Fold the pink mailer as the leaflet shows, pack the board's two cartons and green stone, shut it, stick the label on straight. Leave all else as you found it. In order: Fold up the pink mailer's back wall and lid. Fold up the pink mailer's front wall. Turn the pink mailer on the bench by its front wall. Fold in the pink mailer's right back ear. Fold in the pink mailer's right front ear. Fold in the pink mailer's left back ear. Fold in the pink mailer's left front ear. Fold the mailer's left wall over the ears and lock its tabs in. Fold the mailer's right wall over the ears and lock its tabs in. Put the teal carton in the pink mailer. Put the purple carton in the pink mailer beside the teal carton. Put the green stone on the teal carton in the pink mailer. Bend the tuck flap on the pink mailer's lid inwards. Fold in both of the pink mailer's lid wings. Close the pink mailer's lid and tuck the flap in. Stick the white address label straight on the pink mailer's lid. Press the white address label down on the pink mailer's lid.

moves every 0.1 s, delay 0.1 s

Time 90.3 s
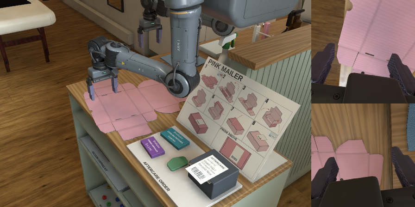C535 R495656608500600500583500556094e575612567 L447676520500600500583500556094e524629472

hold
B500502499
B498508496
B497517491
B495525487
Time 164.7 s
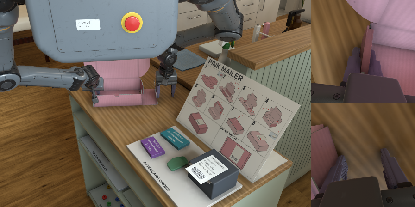C535 R514701559499599510600500507059e565596510 L430697563496576565600500507014e379619464

R495490499
R494486499
R492484499
R489482500501500501500
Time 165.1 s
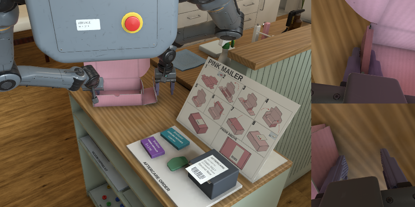C535 R512697559500599511600499506058e566595511 L430697563496576565600500507014e379619464

R485482500502500501500
R481484501503500501500
R477486501505500502500
R475489502507500502500
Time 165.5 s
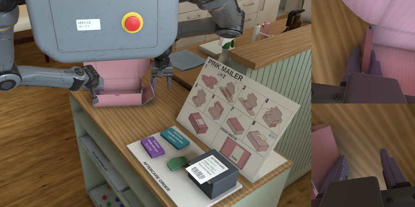C535 R508689559501599514600498507057e566594512 L430697563495576565600500507014e379619464

R474491503509500502500
R479491503509501501500
R487487503509501501500e502497501
R490483503508500501500
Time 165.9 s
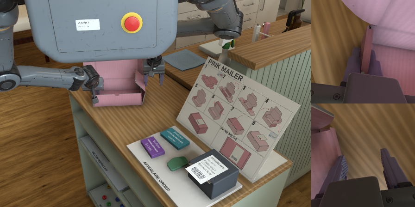C535 R498684561499597526600500507059e565595512 L430697563495576565600500507014e379619464

R492483502506500501500
R488489501505500500500
R482496501505500500500
R476503501505500501500
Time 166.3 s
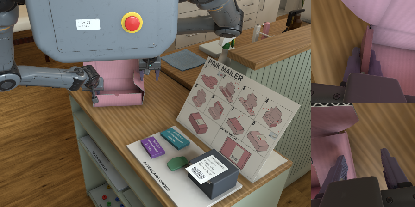C535 R493679562498594535600500507059e565593513 L430697563495576565600500507014e379619464

R477507500505500501500
R486506500504500500500
hold
hold
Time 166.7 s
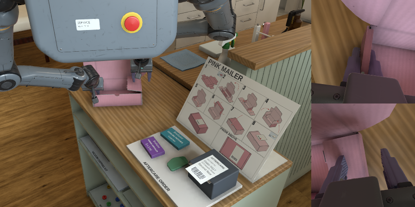C535 R485680562498591541600500507059e560596513 L430697563495576565600500507014e379619464

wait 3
R501501499
hold
hold
R499506496501500500500
R497510494503501500500
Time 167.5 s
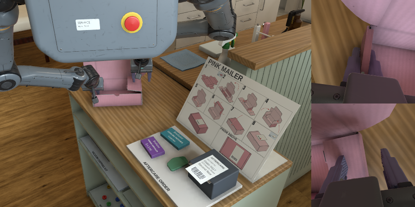C535 R485680562497591541600500507060e560596513 L430697563495576565600500507014e379619464

R495512492503501500500
R495511492503500500500
R498507495502500500500
hold
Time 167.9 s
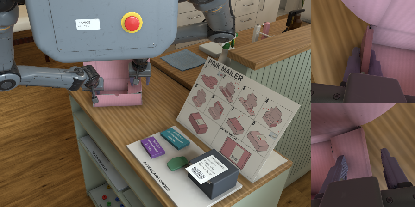C535 R483685560497589545600500506060e559598512 L430697563496576565600500507014e379619464

hold
R498501499501500500478
R495501499503500500500
R492500500503500500500
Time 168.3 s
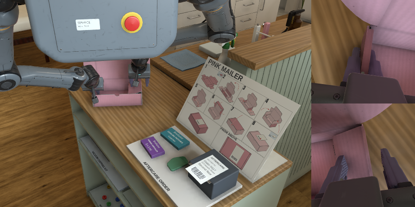C535 R483685560497589546600500505060e559598512 L430697563496576565600500507014e379619464

R493501500503500500500
R497507502506500500500e495495507
R500512505508500500500
R498515507509500501500
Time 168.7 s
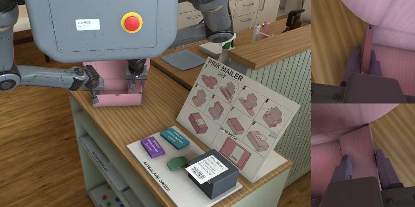C535 R480686560498585552600499505040e557597513 L430697563496576565600500507014e379619464

R498516509510500501500
R497517510509499502500
R497517511508499502500
R497509507505500501500
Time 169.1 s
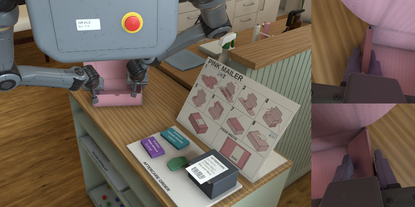C535 R481692564497577563600499505040e554596517 L430697563495576565600500507014e379619464

R498504503
R498502501501500501500
R498501501
hold
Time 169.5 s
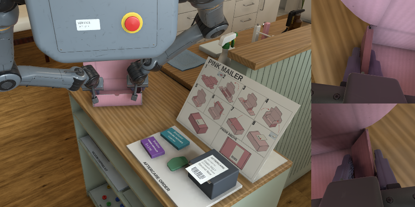C535 R481694566497574567600500506039e551595518 L430697563495576565600500507014e379619464

R499501500500500500490
R501502500500500500490
R504502501500501500490
R507503501
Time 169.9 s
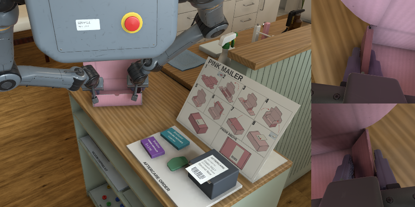C535 R481694566496574567600500506038e552595518 L430697563495576565600500507014e379619464

R509502500
R507501500500500500490
R507501501500500499490
R505501501500501499490
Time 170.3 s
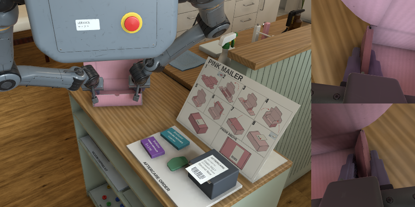C535 R482695566495574567600501506025e553595517 L430697563496576565600500506014e379619464

R505501501501501499490
R503501500501501499490
R503501500500501498490
R502501500500501498491
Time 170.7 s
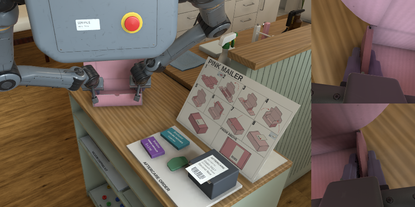C535 R483695566495574567600501506018e554595517 L430697563496576565600500506014e379619464

R501501500500501499491
R501500500500501499492
hold
hold
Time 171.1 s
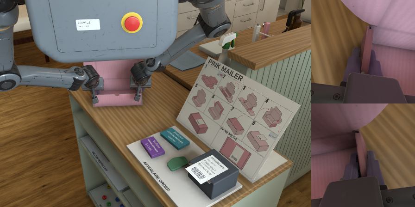C535 R483695566495575566600501506015e554595517 L430697563496576565600500507014e379619464

R500503500501500499504
R500505500
R500507500
R500509500500501499500
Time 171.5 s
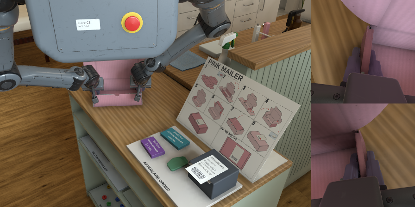C535 R484695566495574567600501506015e554595517 L430697563496576565600500507014e379619464

R500511500
R500512499e491503501
R500512499
R500512499
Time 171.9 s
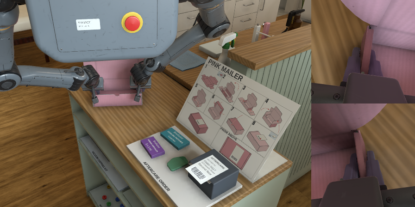C535 R484696566496575566600500505015e553595517 L430697563496576565600500507014e379619464

R499512499
R499512499502500499504
R499512499
hold
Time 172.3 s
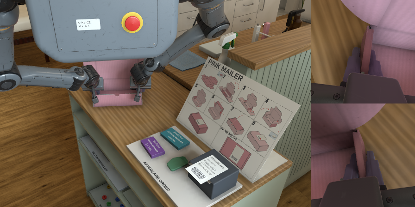C535 R484696566497575566600500505014e553595517 L430697563496576565600500507014e379619464

R499511499502499500500
hold
hold
R499511499502499500504
hold
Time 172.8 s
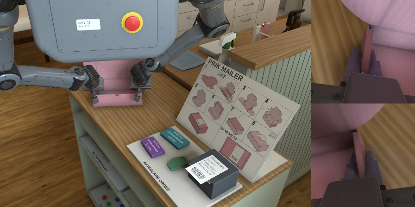C535 R484696566497575566600500505014e553595517 L430697563496576565600500507014e379619464

hold
R499511499502500500507
hold
hold
hold
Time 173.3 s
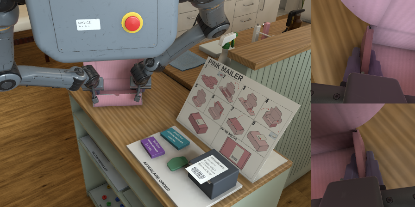C535 R484696566496576565600500505013e553595517 L430697563496576565600500507014e379619464

hold
hold
hold
hold
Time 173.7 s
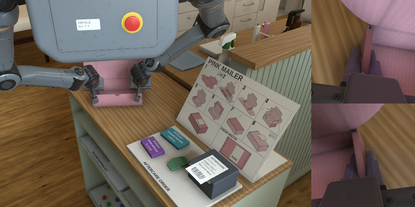C535 R484697566497576565600500505014e553596517 L430697563496576565600500507014e379619464

hold
R499509499503499500505 L501508498502500500505
R500504500 L500503499502501500500
R503499500 L501498499
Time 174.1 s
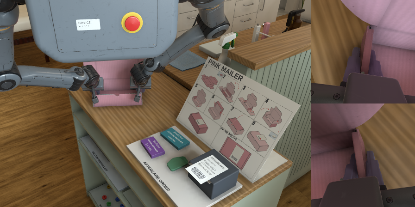C535 R484697566497576565600500505014e553596517 L430697563496576565600500507014e379619464

R511498497502497500500 L510497494502500500500
R521500494502496499500 L520499488501498500500
R526501493501496499500 L525500485500497500500
R524502492501496500500e515488502 L524500485500497500500
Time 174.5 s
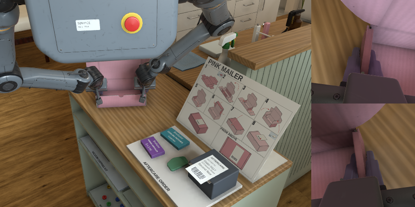C535 R490696564494575566600500509014e557593518 L436696559494575566600500509014e381620463

R523502493501497500500e514488502 L522500485501497500500
R522502493500497499500 L521501486500497500500
R515502495500498499500 L514501491
hold
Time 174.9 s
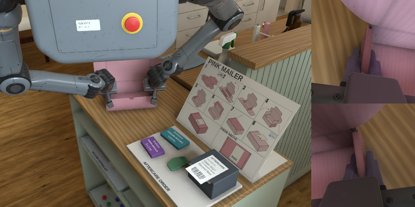C535 R499696561490575566599500514014e564588518 L446696553490575565599500514014e388622464

hold
hold
R501502500501500500540 L500501499501500500540
R501502500501500500540 L500501499501500500540
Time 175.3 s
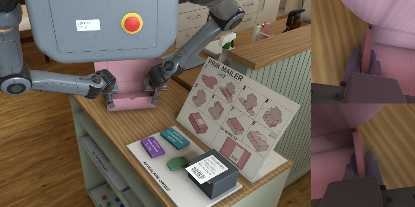C535 R499696561490575566599500515014e564588518 L446696553490575566599500514014e388622464

R502502500500500500540 L500501500500501500540
R501502500500500500537 L500501500500501500539
hold
hold
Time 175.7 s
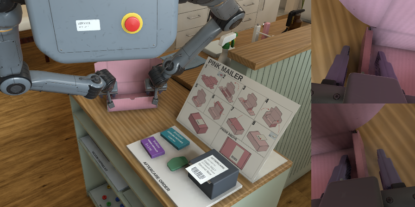C535 R499696561490575566599500514053e565588518 L446696553491575566599500514053e388622464

R500499499 L500498499
R500487496 L500488497e493496503
R500473493 L501475494e487494504
R502461490 L502464491
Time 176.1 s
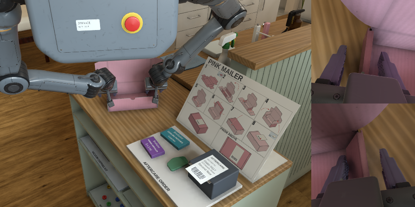C535 R499692560490575566599500515056e566586518 L446692552491575566599500514057e386622464

R503457485499500500500e524479497 L501461486
R505465482494500499500e526483491 L492468479497500500500
R507475483489500498500e525492485 L480477475494499500500
R508482485485500498500e519498486 L470488473492499499500
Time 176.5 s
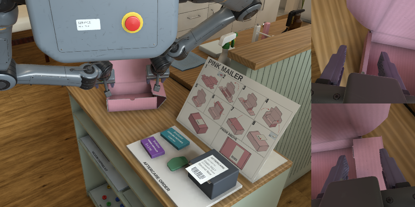C535 R501675553491578561599500515056e577578516 L443677545491577563599500514057e377618464

R511487485483500498500 L466497473491500499500
R512489485483500497500 L464501472491500499500
R512489486483500497500 L466500472491500498500
R509493491488501497500 L477500482494500499500
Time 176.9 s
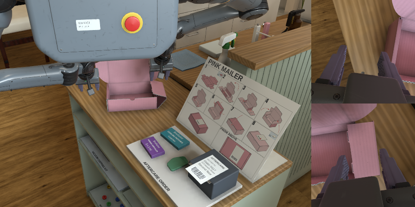C535 R506669547493591541599501515056e582576512 L429675532492585552599500514057e367618447

R504498496 L492501494
hold
L500500501
hold
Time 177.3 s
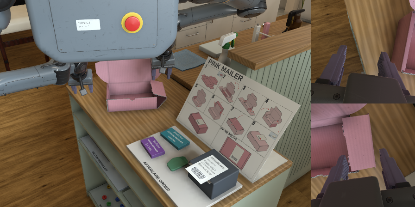C535 R507668545495594534599500514056e581575513 L425675529493587549599500514057e366619437

hold
hold
R500500501 L501500501
hold
hold
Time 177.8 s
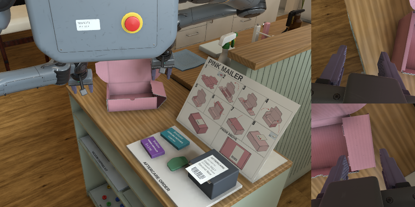C535 R507668545496594534599500514056e581575513 L425675529493587549599500514057e366619437

hold
R500508503495500505504 L517501513504501500482
R501515506490499509500 L533502526508501501500
R504516510489498510500 L539501531510501502500
R502516509489499511500 L537503529510501502500
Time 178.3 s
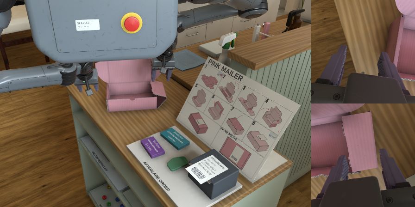C535 R507671546489596527599507515056e583575512 L432676535493583555599500513057e368618448

R500516507489499511500 L532510527509501501500
R501516507489499511500 L526519525507501500500
R501514507489499511500 L514531520504501500500e524506507
R500513505490499510500 L503539514e519506501
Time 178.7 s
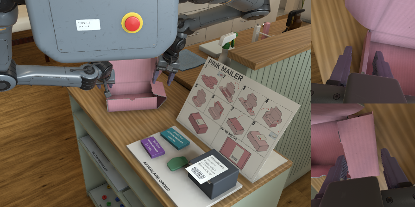C535 R508678550473596510596526514060e584577510 L446680547492575566599500512039e379619464

R497516503492499508500 L498535511
R497518502494499505500 L498525508
R498511501 L498513504
L499504501
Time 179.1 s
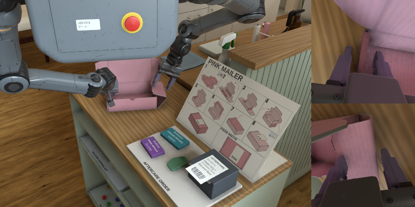C535 R507685552461592498592539511060e580580511 L447694553492574567599500512039e387621465

R500501500
hold
hold
L500503500500500500462
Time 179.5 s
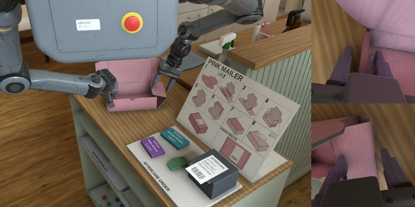C535 R507686552461592497591539511060e580581512 L447695553492574566599500511039e387622464

R499500500 L500506500
R495499500504501499500 L500508500
R490499499508501498500 L499509500
R489499499512502496500
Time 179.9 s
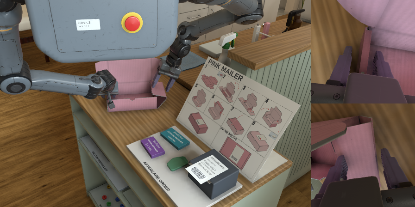C535 R506686552462592500592538511060e580581511 L447697553493575566599500511038e388622464

R489498500514503493500e502501498
R490498500515503491500e498502501
R491499501515503490500
R493500501514503490500
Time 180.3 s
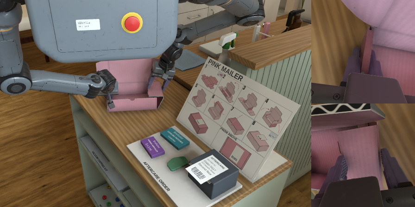C535 R501686552471594520595526515060e580582510 L447697553493575565599500511014e388622464

R493499501514503489500
R494499501514504488500
R494500501512503489500
R496500501507502494500
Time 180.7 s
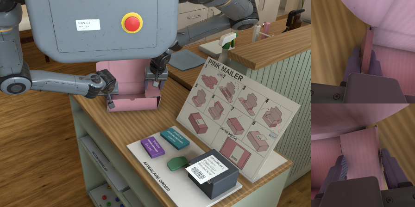C535 R498685553489591541599506513060e575586512 L447697553493575565599500511014e388622464

R499500500503501498500
hold
hold
R500500500500500500478
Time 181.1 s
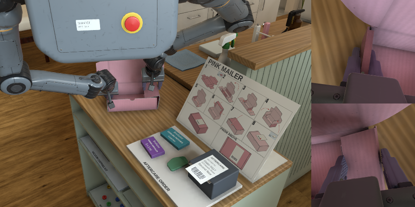C535 R497685553495588547599500511060e572588512 L447697553493575565599500511014e388622464

hold
hold
hold
hold
hold
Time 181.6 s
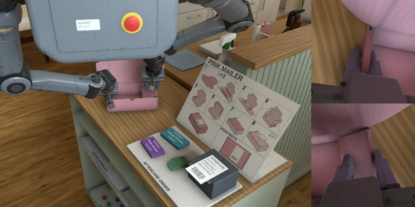C535 R497685553495588547599499511039e572588512 L447697553493575565599500511014e388622464

hold
R500500498501501501500
R500501497504502501500
R499506499506501501500
R499512502508500501500e493500505
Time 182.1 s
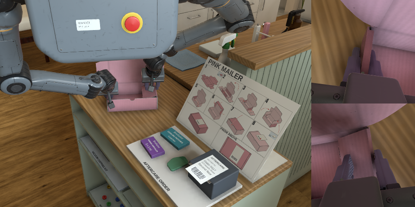C535 R497685553495587550600500510039e573588512 L447697553493575565599500511014e388622464

R499515506509500501500e489500508
R499514509510500501500e486502508
R499516511509500501500e484504507
R498516513508500501500
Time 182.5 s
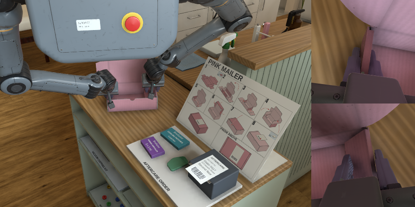C535 R498690555495579561600499509039e569588514 L447697553493575565599500511014e388622464

R498508509505500501500
R499503503502500501500
hold
hold
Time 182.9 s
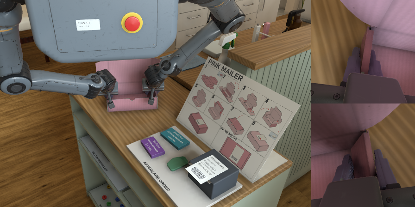C535 R497694558494575566600500509039e565590516 L447697553493575565599500511014e388622464

R503501501500500500490
R506502501500500500490
R508502501501501500490
R508502500
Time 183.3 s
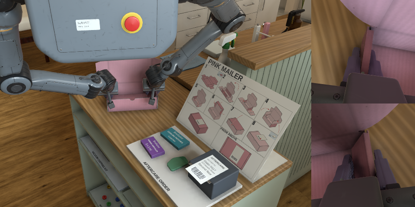C535 R498694558493574566600500510038e565589516 L447697553493575565599500511014e388622464

R507501500500500499466
hold
hold
hold
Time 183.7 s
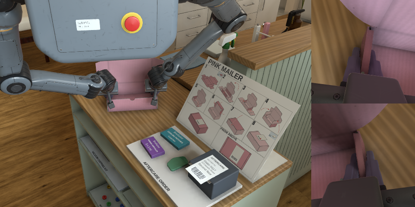C535 R500695558494574567600500509013e566589516 L447697553493575565599500511014e388622464

hold
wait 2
R502499501
hold
hold
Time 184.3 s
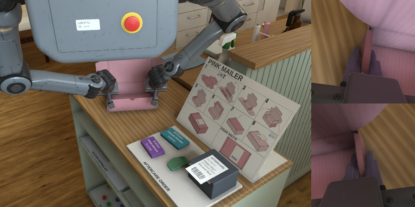C535 R500695559494574567600500510013e566589516 L447697553493575565599500511014e388622464

R502501500500501500504
R502504500
R501505500
R501507500
